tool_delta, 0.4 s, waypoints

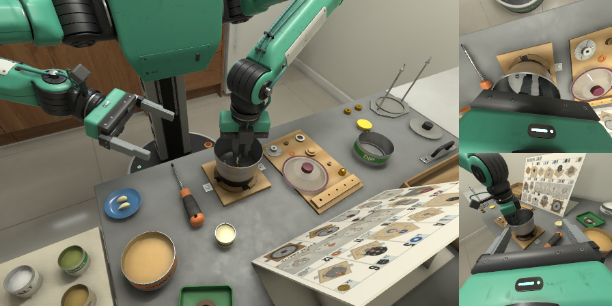R -128 367 383, 94 26 -23, -23 0 -97, 110. L 56 482 442, 0 100 0, 100 0 7, 15. Base. Camera 550, 4 74 67, 100 -6 0

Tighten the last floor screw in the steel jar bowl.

R500500501500500500500 L501501507500500500500 B500500500
